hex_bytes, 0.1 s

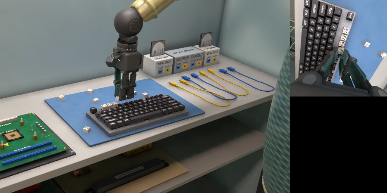R -23 546 1165, 1 100 0, -58 0 82, 15. Base. Camera 616, 4 43 90, 100 -8 0

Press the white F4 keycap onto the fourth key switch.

800801827800800800ECA800800800
